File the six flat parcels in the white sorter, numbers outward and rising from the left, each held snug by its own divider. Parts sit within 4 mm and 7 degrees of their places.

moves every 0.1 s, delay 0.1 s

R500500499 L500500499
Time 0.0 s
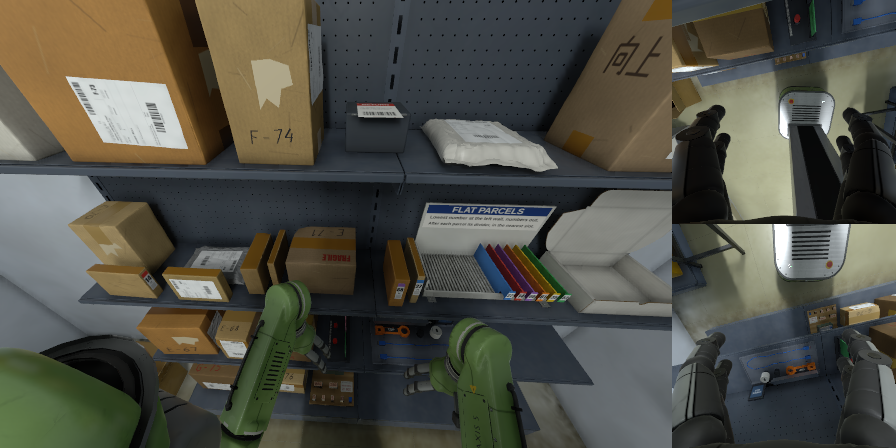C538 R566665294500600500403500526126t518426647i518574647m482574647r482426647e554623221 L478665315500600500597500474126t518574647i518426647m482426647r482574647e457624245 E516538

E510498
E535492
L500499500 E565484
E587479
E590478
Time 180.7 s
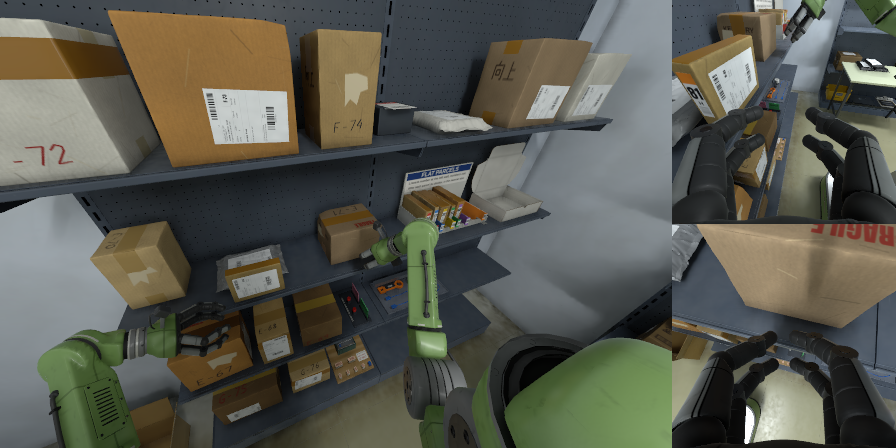C535 R531633389462578549579499561012t518486646i518514646m482514647r482486647e550620291 L429637332579536550553499415046t518531647i518469646m482469646r482531646e431636247 E478535

hold
hold
hold
hold
hold
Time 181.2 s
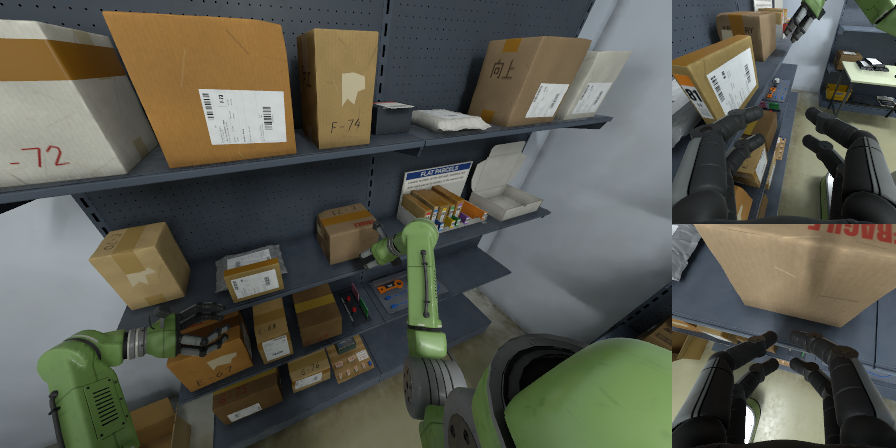C535 R530633389462578549579500561012t518486646i518514646m482514647r482486647e548620290 L428636331579536550553500415046t518531647i518469646m482469646r482531646e429636246 E478535

E514505
E541516
E570528
E587534
E583532
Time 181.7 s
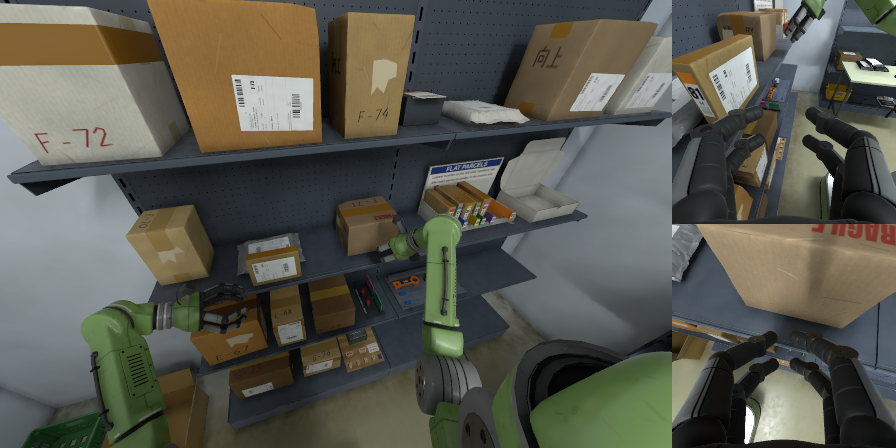C540 R567631380474578557591500541012t518486646i518514646m482514647r482486647e561618279 L454634347588536530532500405046t518531647i518469646m482469646r482531646e435634264 E492541

E557522
hold
hold
hold
hold
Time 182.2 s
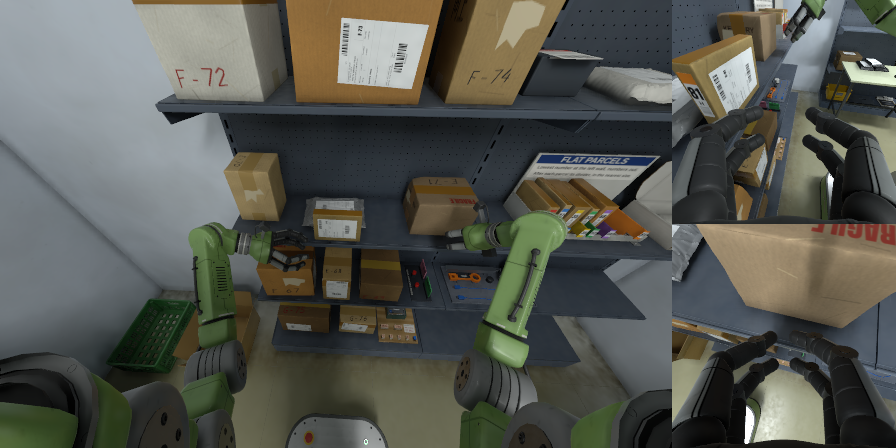C545 R595629365486578561597500523012t518486646i518514646m482514647r482486647e570617268 L478633355593536512513500401046t518531647i518469646m482469646r482531646e444632278 E503545

hold
hold
L497492507500501503500
L493485516500503506500
L490477526500505510500
L490472533499506513500
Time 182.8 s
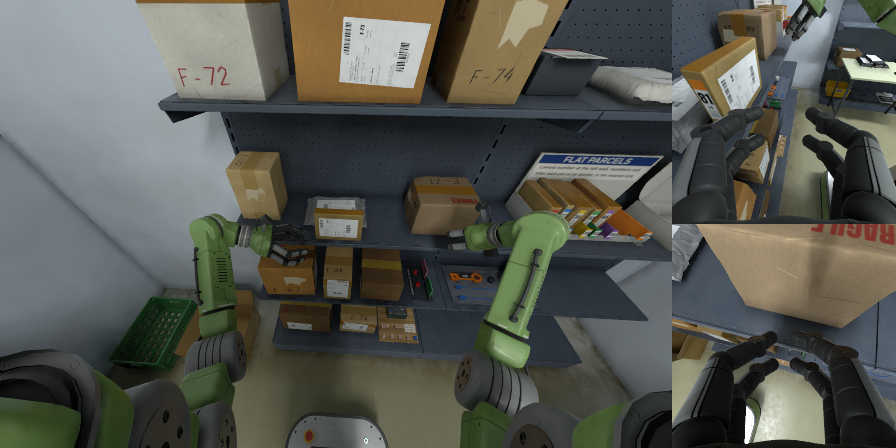C545 R596629365486578561597500523012t518486646i518514646m482514647r482486647e570617268 L476629360591541509510500400046t518531647i518469646m482469646r482531646e441626288 E503545

L494470536500506515500
L499473536500506515500
L505478534500506515500
L510482532501506514500
L510487524501504511500
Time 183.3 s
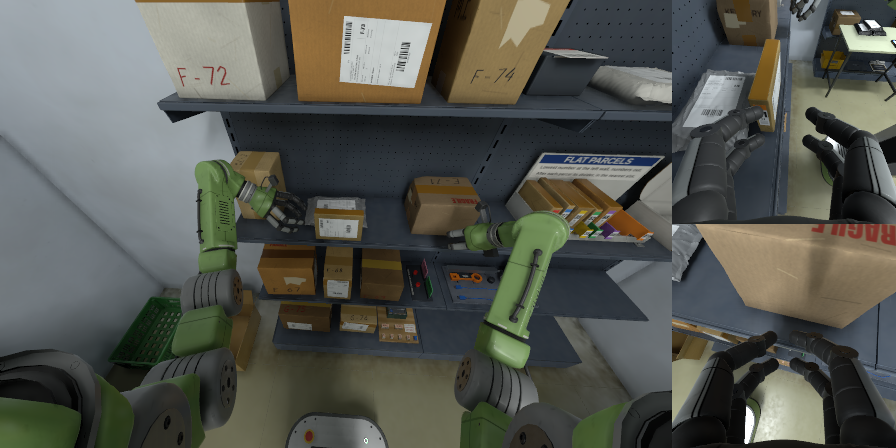C545 R596629365486578561597500523012t518486646i518514646m482514647r482486647e570617267 L476616381576565497496500400046t518531647i518469646m482469646r482531646e442600311 E503545

L507491515501502508500
L504496506
L501498501501500502500
hold
hold
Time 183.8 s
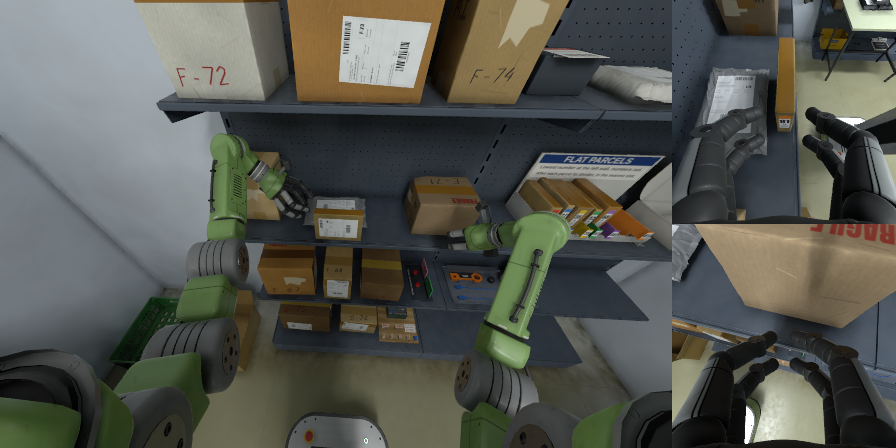C545 R595629365486578561597500523012t518486646i518514646m482514647r482486647e570617267 L478614386570571496494500400046t518531647i518469646m482469646r482531646e444594316 E503545

hold
hold
L500500498
L500500498
hold
hold
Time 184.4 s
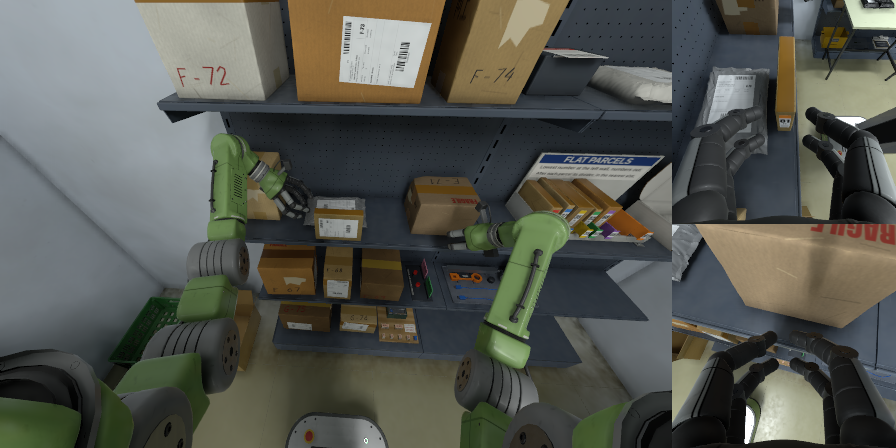C545 R595629365486578561597500523012t518486646i518514646m482514647r482486647e570617267 L478614386570571496494500400046t518531647i518469646m482469646r482531646e444594316 E503545

L508507497
L517515496
L523521496
L524521497
L521520496
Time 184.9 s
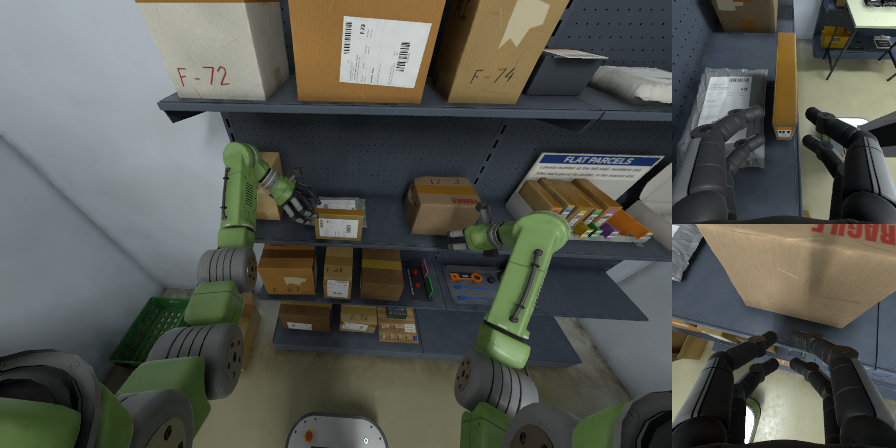C545 R595629365486578561597500523012t518486646i518514646m482514647r482486647e570617267 L487623385570571496494500400046t518531647i518469646m482469646r482531646e449602314 E503545

L514514497
L507507498
L502502498
hold
Lt500497500i500502500m500503500r500498500
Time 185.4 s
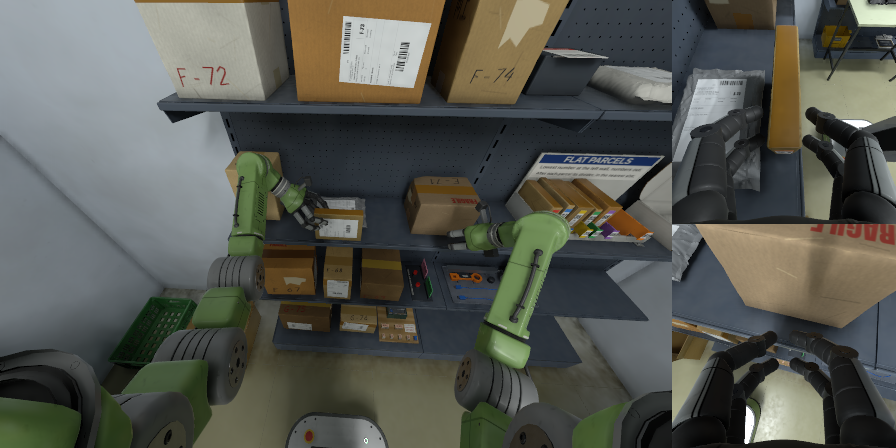C545 R595629365486578561597500523012t518486646i518514646m482514647r482486647e570617267 L491627385570571496494500400046t518531647i518469646m482469646r482531646e451605313 E503545

Lt500495500i500504500m500505500r500496500
Lt500495500i500505500r500496500
Lt500495500i500504500m500505500r500496500
Lt500495500i500504500m500505500r500496500
Lt500495500i500504500m500505500r500496500
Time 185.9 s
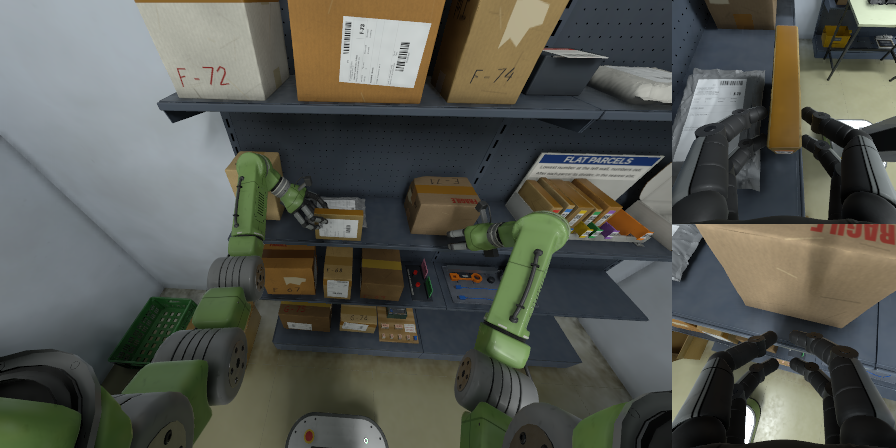C545 R595629365486578561597500523012t518486646i518514646m482514647r482486647e570617267 L491626385570571496494500400034t518524647i518474646m482476646r482526646e451605313 E503545

Lt500494500i500504500m500505500r500496500
Lt500499500i500504500m500500501r500496500
Li500499500m500499500r500496500
Lt500497499i500501500m500503499r500499500
Lt500492498i500507498m500509497r500495498
Lt500490497i500513497m500514496r500490497
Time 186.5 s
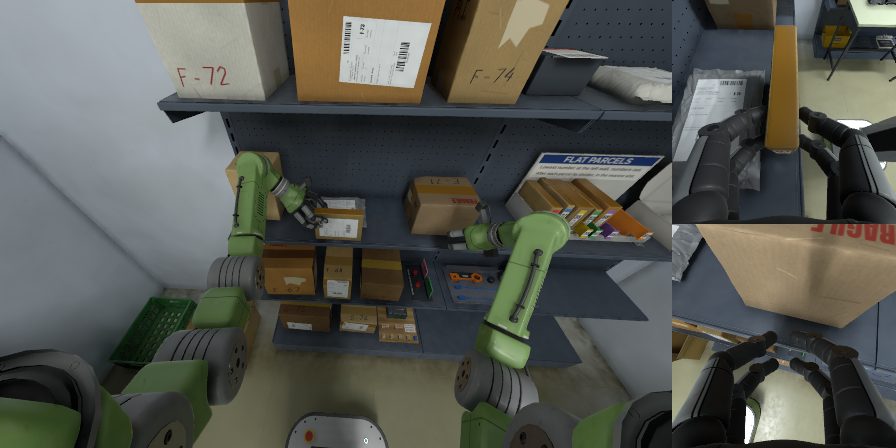C545 R595629365486578561597500523012t518486646i518514646m482514647r482486647e570617268 L491626385570571496494500400028t518521647i518477646m482478647r482522646e451605313 E503545

Lt500490497i500513496r500490497
Lr500490497
hold
Li500511497
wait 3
R502505492501497500500 L500494497
R506512483502493500500 L502488495500499499500
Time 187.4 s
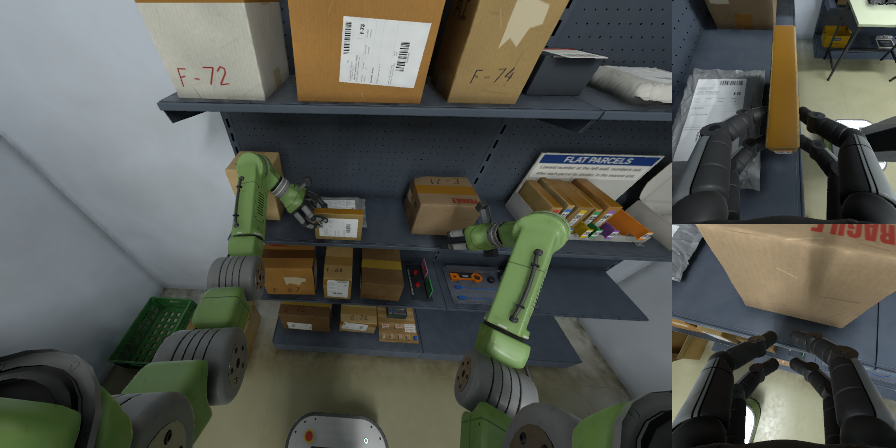C545 R596629365486578561597500523012t518486646i518514646m482514647r482486647e570617267 L491626385570571496494500400027t518521647i518478646m482479647r482522646e451604313 E503545

R509520474503490501500 L506486488500495498500
R511525469504487502500 L510487480500492498500
R512526468504487502500 L514486472500488498500
R511524470503488501500 L518484468500486497500
R508518477502490501500 L518485467500486496500
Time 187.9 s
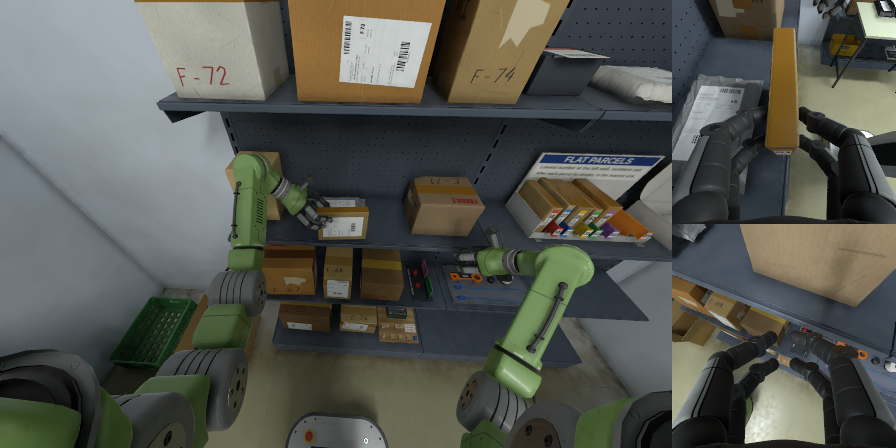C545 R601641351472574561591500542012t518486646i518514646m482514647r482486647e571623257 L496619376572569507509501400027t518520647i518477647m482478646r482522646e453614301 E503545

R505513485502493501500 L516486471500487496500
R502506493 L513489478500490497500
L508493485500493498500
L504496492
R499499499
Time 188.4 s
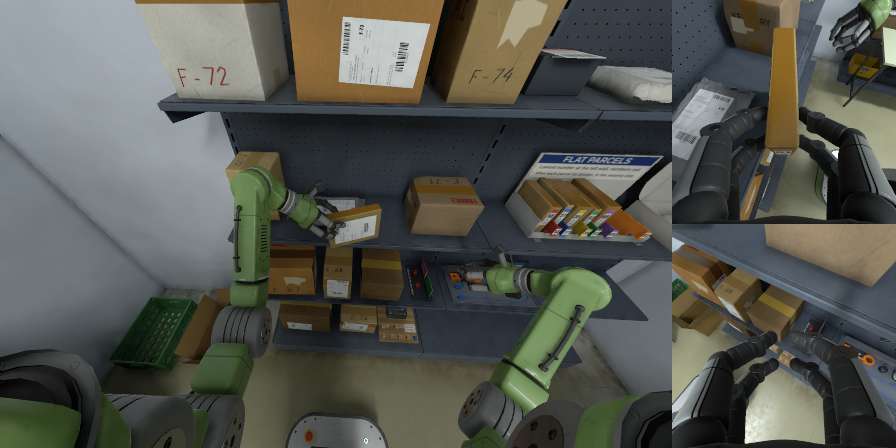C545 R602646346466572560587500550012t518486646i518514646m482514647r482486647e571624256 L503614365572566522528501404027t518520647i518477647m482478646r482522646e456620291 E503545

hold
L498499499500500499500
hold
L499499498
B500499500
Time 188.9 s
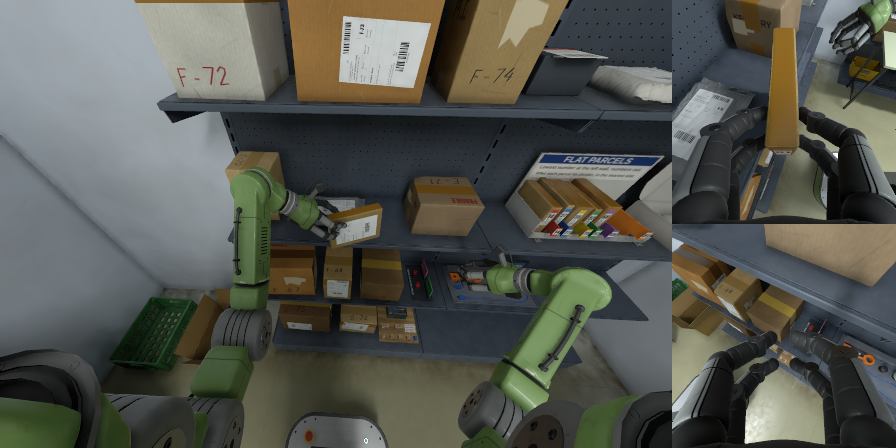C545 R602646346466572560587500550012t518486646i518514646m482514647r482486647e571624256 L503614365572566521528500404027t518520647i518477647m482478646r482521646e456620291 E503545

B500496500
B499490500
B499483500
B498476500
B498469500
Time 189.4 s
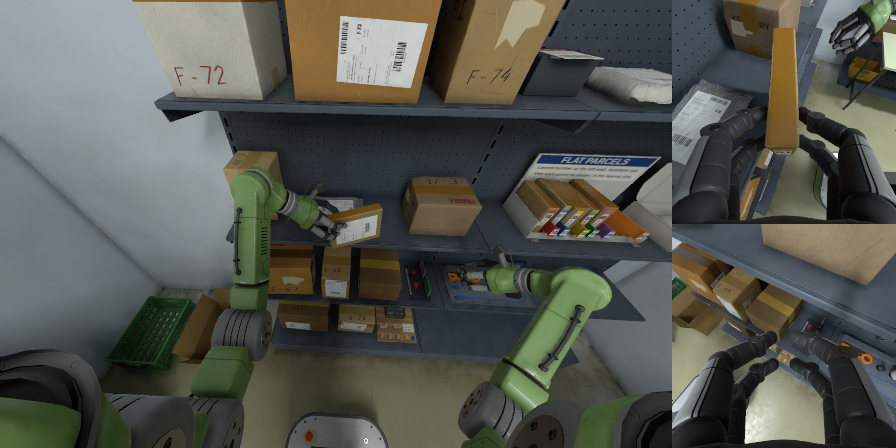C545 R603646346466572560587499550012t518486646i518514646m482514647r482486647e574624256 L504614365573565521528500404027t518520647i518477647m482478646r482521646e459620290 E503545

B497463500
B497457500
B496452500
B496447500
B496444500
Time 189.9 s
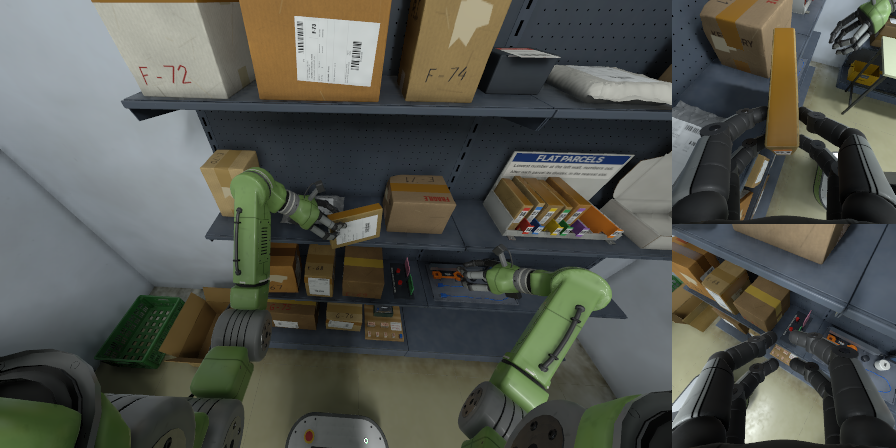C545 R603646346466572560587499550012t518486646i518514646m482514647r482486647e575624256 L503614365573565521528500404027t518520647i518477647m482478646r482521646e460620290 E503545

B496441500
B496439500
B495437500
Lt500491497i500512496 B495436500
B495436500
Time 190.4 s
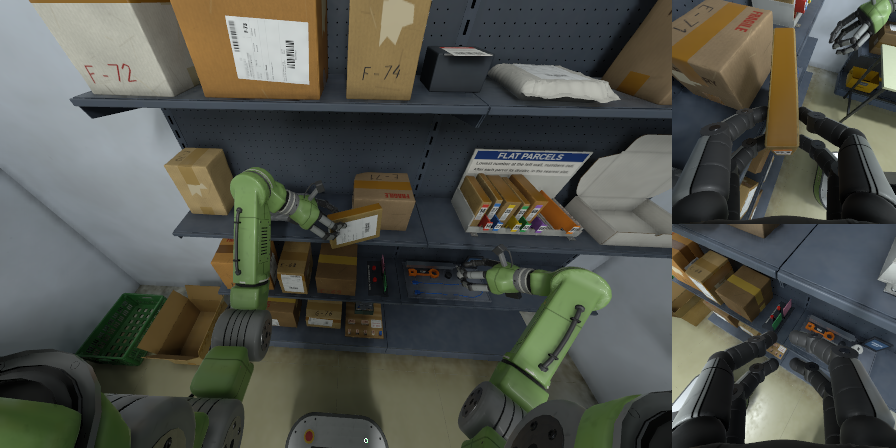C545 R602646346466572560587500550012t518486646i518514646m482514647r482486647e575624256 L503614365572566521528500404027t518520647i518477647m482478646r482521646e460620290 E503545

B496437500
B496438500
B496441500
B496444500
B496449500
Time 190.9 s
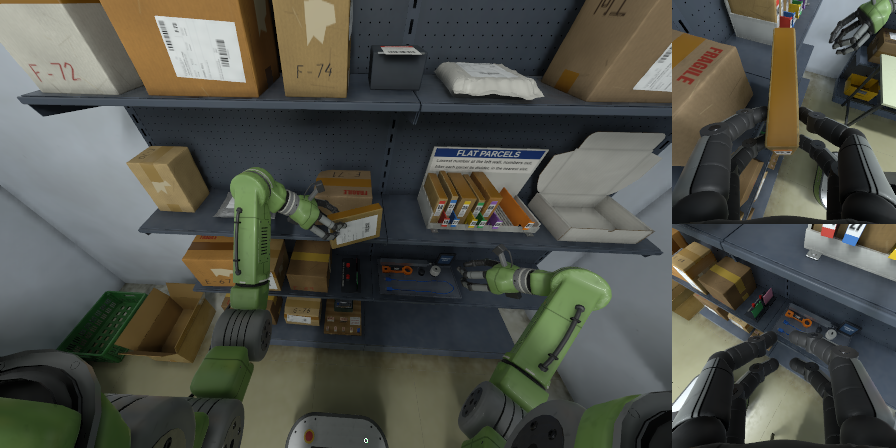C545 R602646346466572560587500550012t518486646i518514646m482514647r482486647e573624256 L503614365572566521528500404027t518520647i518478646m482478646r482522646e458620290 E503545

B496453500
B497458500
B498464500
B498470500
B498476500
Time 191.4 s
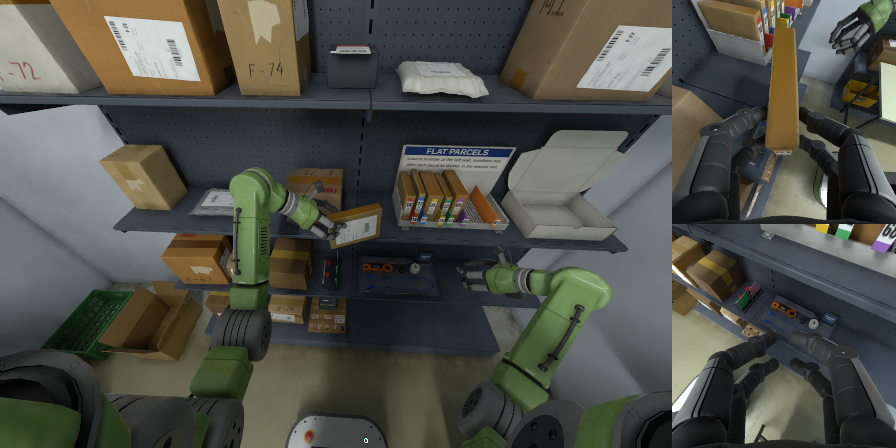C545 R602646346466572560587500550012t518486646i518514646m482514647r482486647e570624256 L502614365572566521528500404027t518520647i518478646m482478646r482522646e455620291 E503545

B499483500
B499491500
hold
hold
hold
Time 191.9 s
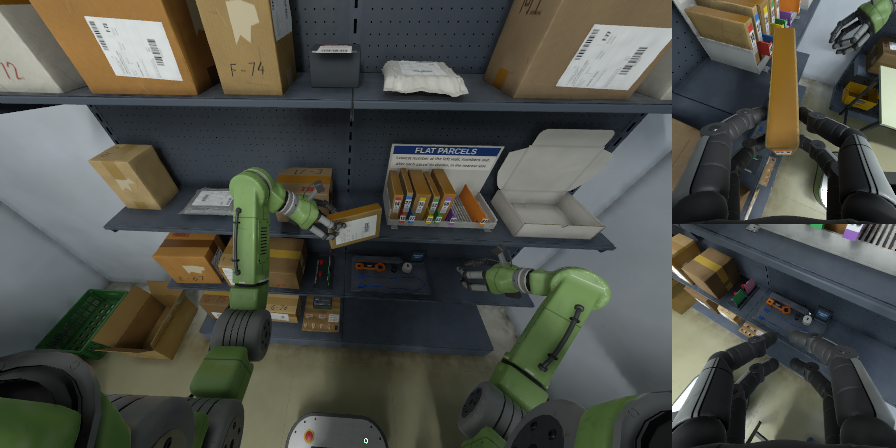C545 R602646346466572560587500550012t518486646i518514646m482514647r482486647e570624256 L502614365572566521528500404027t518520647i518478646m482478646r482522646e455620291 E503545

hold
hold
L503500501500496500500
L504501505500492500500
L505501508500487500500
